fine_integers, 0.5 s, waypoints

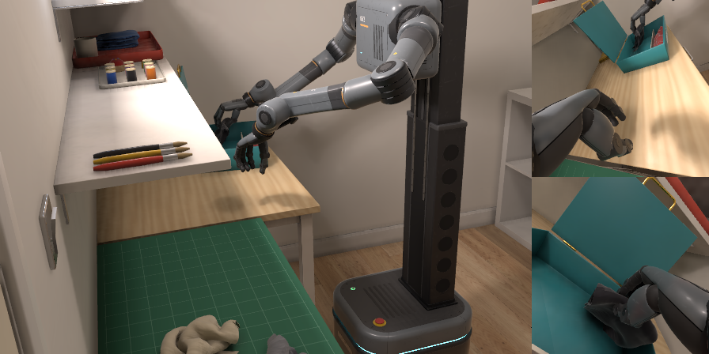R 540 -491 874, 42 -8 -91, 89 -14 42, 0, tips 18 43 121, 25 59 125, 6 59 125, -13 53 121. L 562 102 920, -1 -1 -100, -48 88 0, 35, tips 17 -21 124, 26 -72 125, 6 -72 125, -15 -73 121. Base. Camera 970 1757 1581, -24 -90 -38, -96 28 -6
53977,-49137,87430,21155,17984,3907,0,1773,4319,12117,2459,5912,12473,560,5876,12476,-1307,5255,12066,56192,10230,91960,7709,-30323,40,3482,1689,-2099,12356,2582,-7225,12490,560,-7238,12464,-1487,-7251,12088,0,0,0

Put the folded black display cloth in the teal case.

51817,-48836,85324,21996,18680,2857,53,1992,6124,11308,2370,4428,11866,560,5008,12083,-1328,5305,12049,56187,10254,91978,7678,-30318,27,3471,1647,-2061,12356,2574,-7233,12488,560,-7204,12459,-1479,-7259,12084,5,0,0
